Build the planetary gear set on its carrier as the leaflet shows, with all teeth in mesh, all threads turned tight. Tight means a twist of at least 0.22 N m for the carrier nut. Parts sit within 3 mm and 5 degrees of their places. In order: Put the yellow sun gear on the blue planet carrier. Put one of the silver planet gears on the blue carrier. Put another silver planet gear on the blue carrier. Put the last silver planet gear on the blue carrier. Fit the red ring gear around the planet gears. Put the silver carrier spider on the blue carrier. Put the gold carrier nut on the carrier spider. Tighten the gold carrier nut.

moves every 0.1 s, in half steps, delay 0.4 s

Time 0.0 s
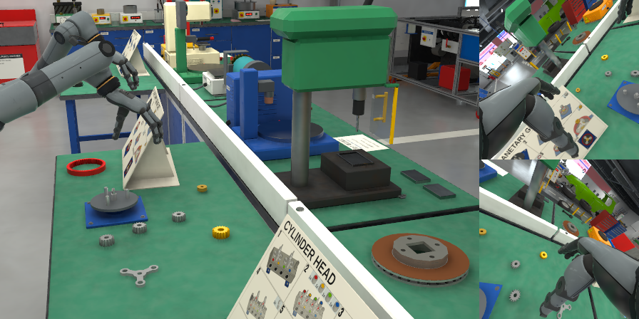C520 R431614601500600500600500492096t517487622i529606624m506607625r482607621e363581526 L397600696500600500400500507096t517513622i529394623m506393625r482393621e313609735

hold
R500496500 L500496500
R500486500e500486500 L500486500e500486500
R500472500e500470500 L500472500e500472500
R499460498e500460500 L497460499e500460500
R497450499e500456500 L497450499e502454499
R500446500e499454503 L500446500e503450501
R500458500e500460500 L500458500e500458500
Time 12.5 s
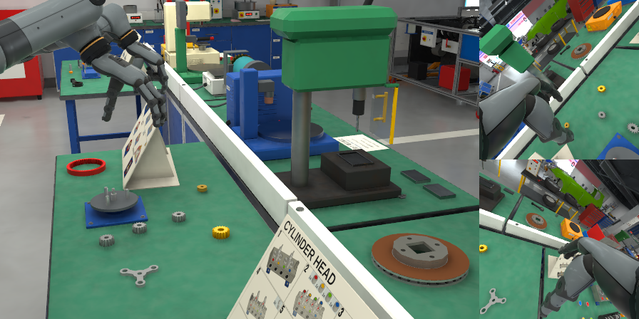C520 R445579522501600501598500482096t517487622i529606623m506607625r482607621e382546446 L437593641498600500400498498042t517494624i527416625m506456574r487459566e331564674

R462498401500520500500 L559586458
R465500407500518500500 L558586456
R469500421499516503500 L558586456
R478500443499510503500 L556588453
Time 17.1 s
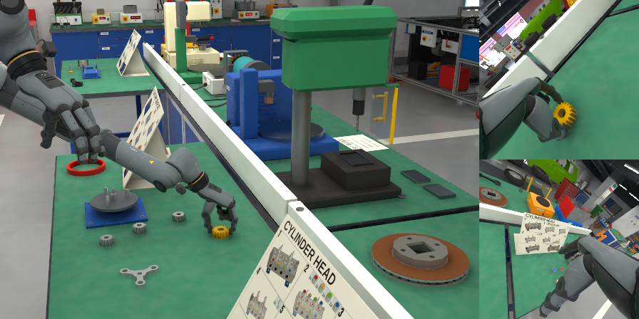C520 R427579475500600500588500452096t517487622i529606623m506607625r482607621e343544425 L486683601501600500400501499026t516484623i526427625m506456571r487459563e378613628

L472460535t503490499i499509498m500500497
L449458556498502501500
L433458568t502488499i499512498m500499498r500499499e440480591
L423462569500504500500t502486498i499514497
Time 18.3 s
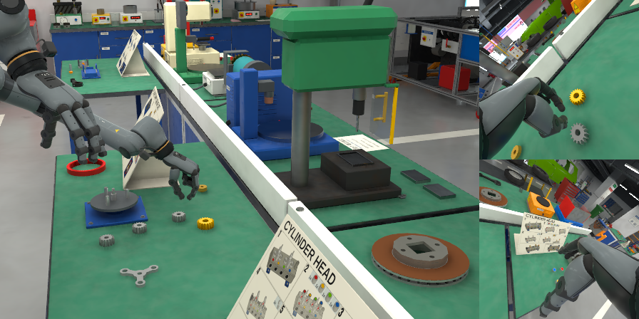C520 R427579475500600500588500452096t517487622i529606623m506607625r482607621e343544425 L457667626501600500400501502002t518467621i524443622m506456565r487458558e350605661

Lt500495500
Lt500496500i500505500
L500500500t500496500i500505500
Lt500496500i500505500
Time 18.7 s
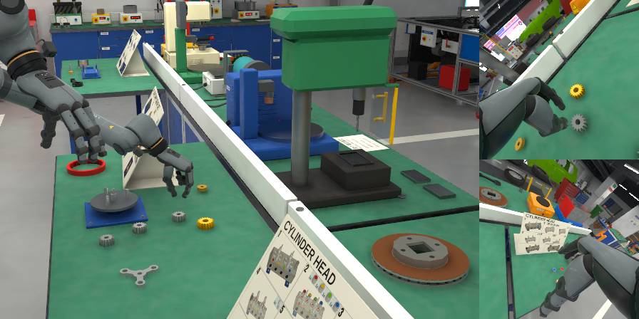C520 R428579475500600500588500452096t517487622i529606623m506607625r482607621e343544425 L455666627500600500400500503006t517470623i525439625m506456574r487460566e348603663

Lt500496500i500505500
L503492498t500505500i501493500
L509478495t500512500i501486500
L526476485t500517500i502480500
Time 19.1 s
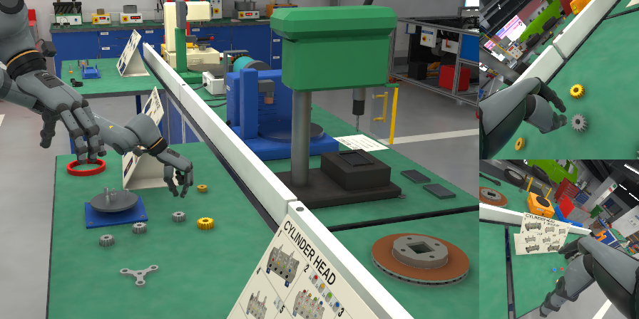C520 R427579475500600500588500452096t517487622i529606623m506607625r482607621e343544425 L455666627501600500400501503000t517464623i524445625m506456575r487460567e348603663

L555492467t500518500i502480500
L574514456501502502500t500519500i502481500
L578536456t500516500i502485500
L562546463
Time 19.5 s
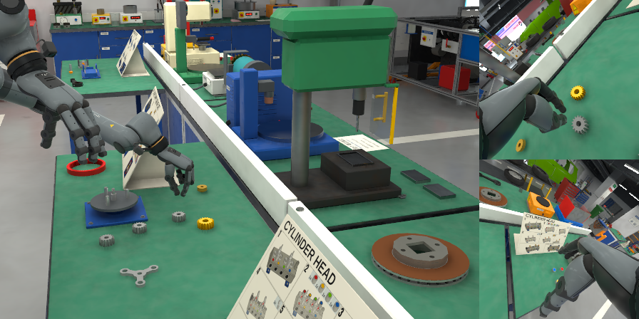C520 R427579475500600500588500452096t517487622i529606623m506607625r482607621e343544425 L455665627501600500400501503000t517464624i524446625m506456575r487460567e349603663

L534540480t500505500
L514528492
hold
hold
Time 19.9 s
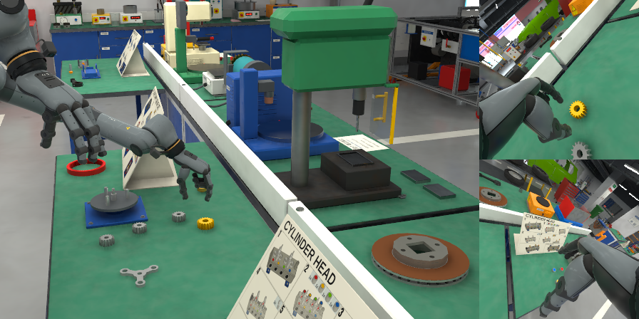C520 R427579475500600500588500452096t517487622i529606623m506607625r482607621e343544425 L468665619500600500400500504031t517486624i526421625m506456575r487460567e362607653

hold
hold
L500512500
L498524501500502500500
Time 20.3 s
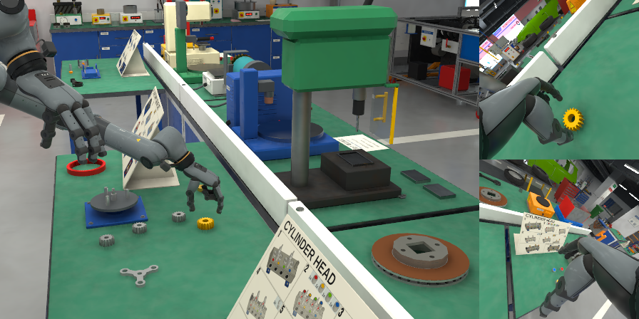C520 R427579475500600500588500452096t517487622i529606623m506607625r482607621e343544425 L475673615500600500400500504042t517493624i527415625m506456575r487460567e367610647

L498534501
L498538501
L499534498
L500526500
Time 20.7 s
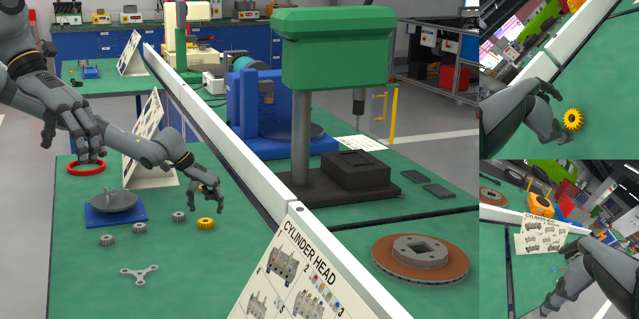C520 R427579475500600500588500452096t517487622i529606623m506607625r482607621e343544425 L475674615500600500400500504042t517493624i527415625m506456575r487460567e366610646

L500514500
hold
hold
Lt500497500i500502500
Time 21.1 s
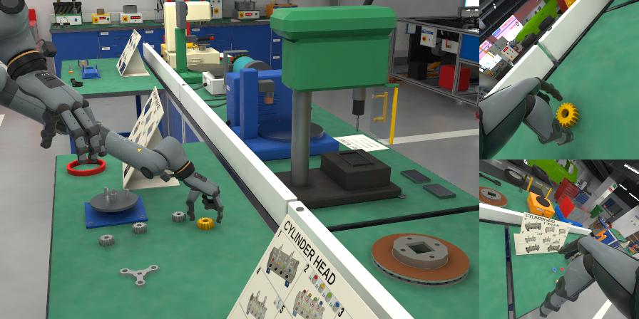C520 R427579475500600500588500452096t517487622i529606623m506607625r482607621e343544425 L474682615500600500400500505042t517493624i527415625m506456575r487460567e366613644

Lt500495500i500504500
hold
Lt500497500i500504500
Lt500498500i500505500
Lt500498500i500505500
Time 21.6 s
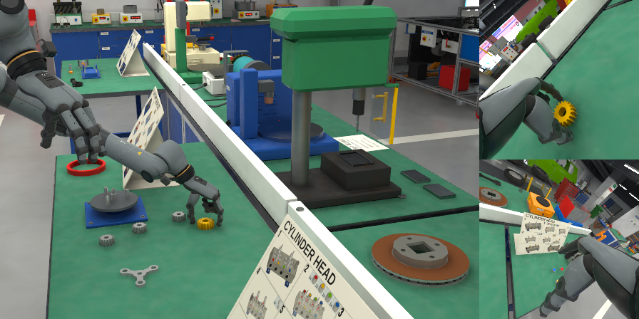C520 R427579475500600500588500452096t517487622i529606623m506607625r482607621e343544425 L474684615500600500400500505040t517492624i527415625m506456575r487460567e367614643

Lt500498500i500505500
Lt500497500i500506500
Lt500496500i500501500
Lt500496500
Lt500494500i499507499m500500499r500500499
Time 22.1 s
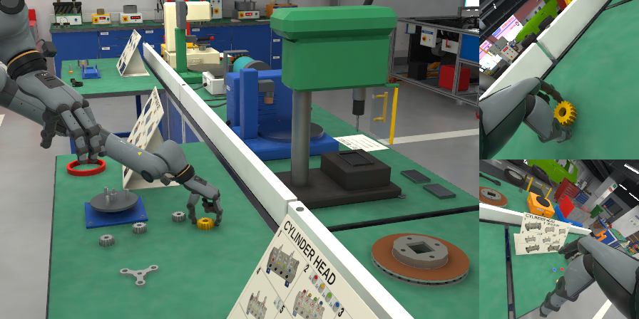C520 R427579475500600500588500452096t517487622i529606623m506607625r482607621e343544425 L474683615500600500400500505033t517488624i526422625m506456575r487460567e367614643

Lt501488499i499515497m500500497r500500497
Lt501483497i498521495
Lt501483497m500500497r500500497
Lt502480496i498519495m500500497r500500497
Lm500500497r500500497
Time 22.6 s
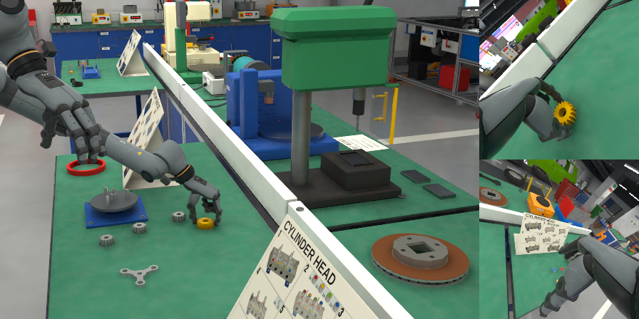C520 R427579475500600500588500452096t517487622i529606623m506607625r482607621e343544425 L474683615500600500400500505029t517485624i526423625m506456575r487460567e367614643

Lt504481497m500500497r500500497
L498496501m500500497r500500497
L496486505
L491470512m500500497r500499498
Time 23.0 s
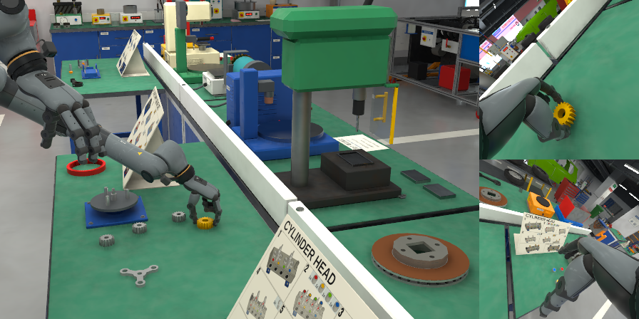C520 R427579475500600500588500452096t517487622i529606623m506607625r482607621e343544425 L474684615500600500400500505026t515484624i526427625m506456571r487460563e367614643

L472460531t504484497i499516496m500500497r500499498e474476546
L451454547t504486498i499514497
L433456559500502500500t503484497i498516496m500499498r500499499
L422458560t503481497i499518496
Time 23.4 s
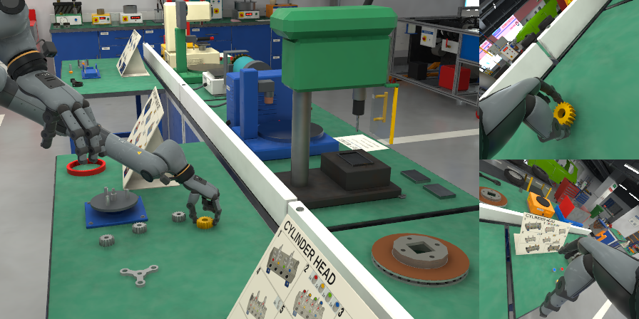C520 R428579475500600500588500452096t517487622i529606623m506607625r482607621e343544425 L474683616500600500400500505026t516484624i526427625m506456567r487460559e366613644

L414464558498502501500i498519495r500499499
L410466551
L404470543
L400470536
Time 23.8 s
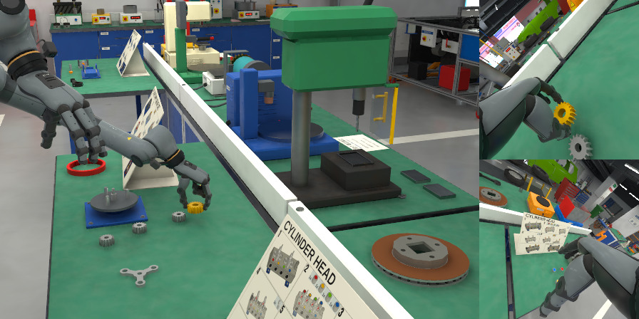C520 R428579475500600500588500452096t517487622i529606623m506607625r482607621e343544425 L467674623500600500400500505027t517485624i526427625m506456564r487459557e356607656

L396472529499502503500
L396476520e429402526
L395480511e439394515
L398482505e451382504
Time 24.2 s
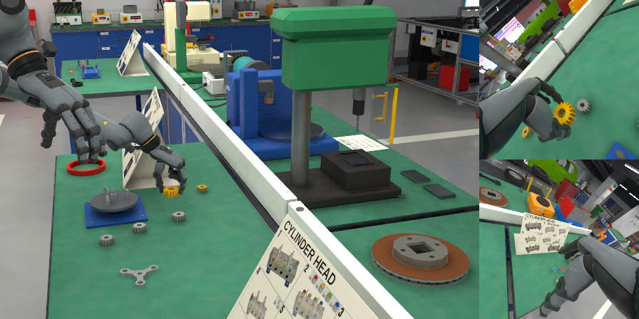C520 R427579475500600500588500452096t517487622i529606623m506607625r482607621e343544425 L445666637501600500400501506027t516484623i526427625m506455563r486457556e338596669

L414488496499502503500e474398495
L435498485
L445500486498502501500e466478494
L454504490e456510496
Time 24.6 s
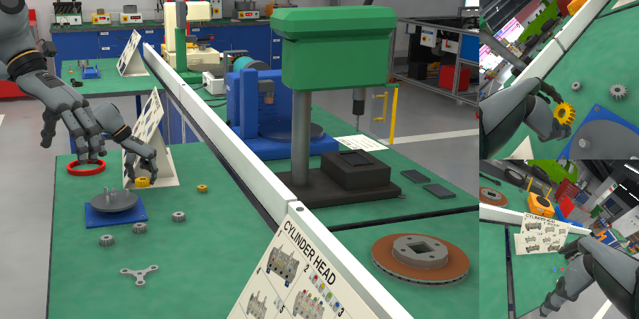C520 R427579476500600500588500452096t517487622i529606623m506607625r482607621e343544425 L423661642501600500400501506027t516484623i526427625m506455563r486457556e322576675

L465508495e461520497
L479508496e478514499
L492504498e493504500
hold
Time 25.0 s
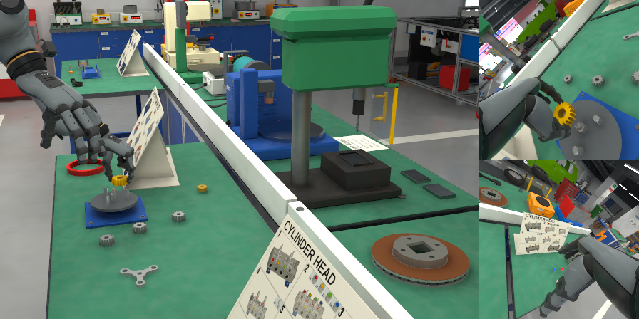C520 R427579475500600500588500452096t517487622i529606623m506607625r482607621e343544425 L407659640500600500400500507027t516484623i526427625m506455563r486457556e314562674

hold
hold
L500502500
L502506499
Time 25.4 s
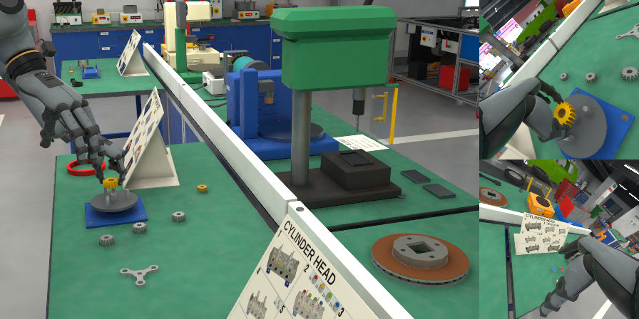C520 R427579475500600500588500452096t517487622i529606623m506607625r482607621e343544425 L402661639500600500400500507027t516484623i526427625m506455563r486457556e308565673

L504508500500498500500
L504508500
L503510498500498500500
L502510499
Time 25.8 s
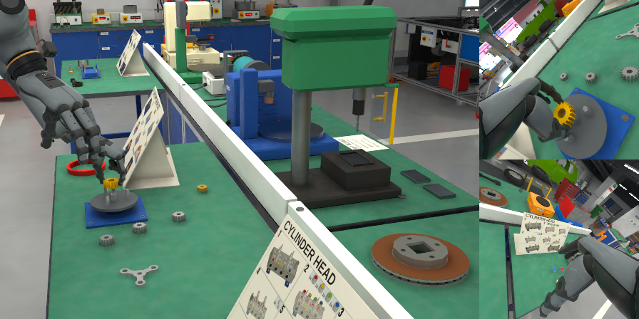C520 R427579475500600500588500452096t517487622i529606623m506607625r482607621e343544425 L402661639500600500400500507027t516484623i526427625m506455563r486457556e309566673

L500508500
L497510499
L500510500
L500510500
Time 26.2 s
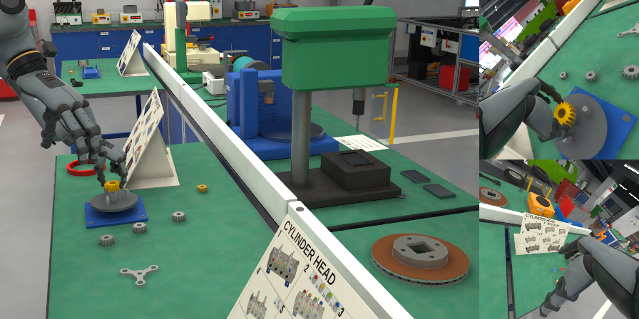C520 R427579475500600500588500452096t517487622i529606623m506607625r482607621e343544425 L403663639500600500400500506027t516484623i526427625m506455563r486457556e310568674

L500508500
L500510500
L500510500
L499510498
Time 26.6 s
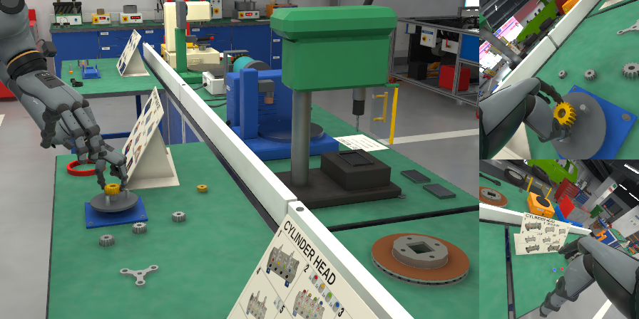C520 R427579475500600500588500452096t517487622i529606623m506607625r482607621e343544425 L403666639500600500400500506027t516484623i526427625m506455563r486457556e309571674

L500508500
L500508500
L500510500
L500510500
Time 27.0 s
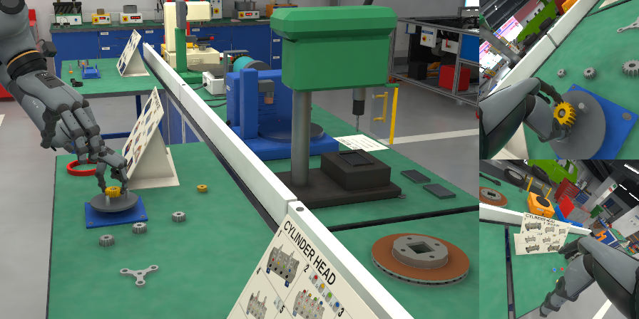C520 R427579475500600500588500452096t517487622i529606623m506607625r482607621e343544425 L403668639500600500400500506027t516484623i526427625m506455563r486457556e309574674

L500510500
L500510500
L500506500
L500498500
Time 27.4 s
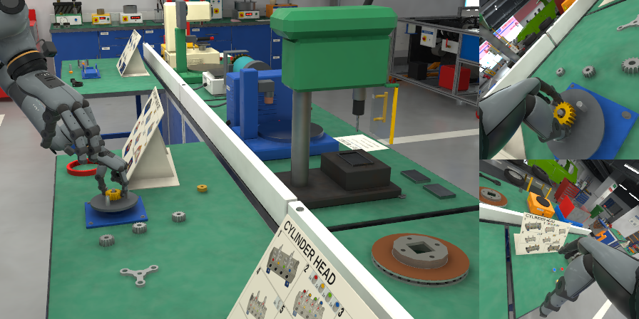C520 R427579475500600500588500452096t517487622i529606623m506607625r482607621e343544425 L403670639500600500400500506027t516484623i526427625m506455563r486457556e309577674

hold
L500500500
hold
hold
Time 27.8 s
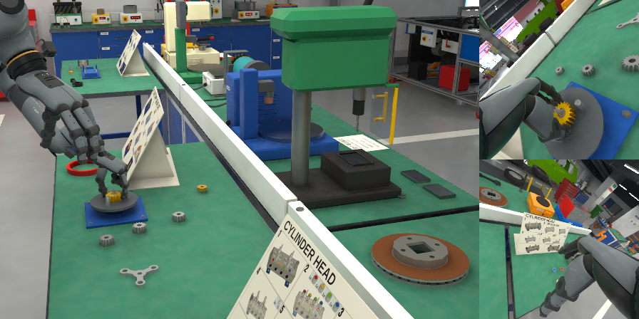C520 R427579475500600500588500452096t517487622i529606623m506607625r482607621e343544425 L403672639500600500400500506027t516484623i526428625m506455563r486457556e309579673

hold
Lt504483497i499516496
L498500501t501493499i499507499
Lt500501500i500499500
Li500499500
